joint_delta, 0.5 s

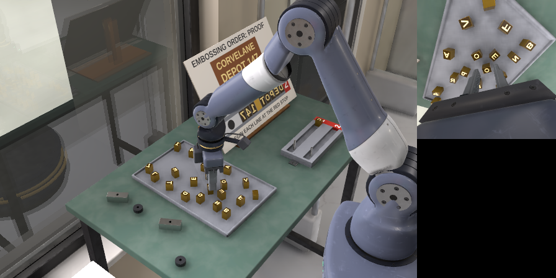R joints 13 43 92 0 44 -38, 493 -99 48, 1 0 -100, -42 91 -1, 32. Torso joints 551. Base. Camera 212 780 874, 25 -76 -60, -95 -30 -2

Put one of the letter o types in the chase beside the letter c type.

R500520501499479505484 B500500500
